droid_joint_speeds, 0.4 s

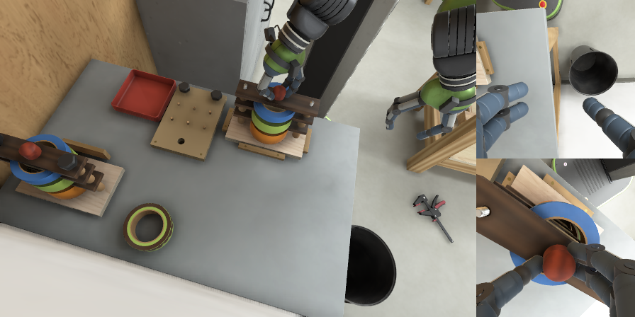R joints -43 -1 104 -33 -89 -112, 401 11 1006, -7 6 -100, -88 47 9, 22, tips 0 -19 143, 12 21 147, -12 20 147. L joints 7 -26 125 -37 -95 -89, 305 309 1010, 11 -3 -99, -18 98 -5, 57, tips 0 38 146, 12 -37 146, -12 -36 146. Torso joints 832. Base. Camera 820 149 1521, -38 -20 -91, -58 82 6

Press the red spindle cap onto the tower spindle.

[0.00, 0.00, 0.00, 0.00, 0.00, 0.00, 0.74, 0.000, -0.017, 0.004, 0.000, 0.014, -0.001, 0.000, 0.019, -0.001, 0.00, 0.00, 0.00, 0.00, 0.00, 0.00, 0.55, 0.000, 0.000, 0.000, 0.000, 0.000, 0.000, 0.000, 0.000, 0.000, 0.000, 0.000, 0.000, 0.000]
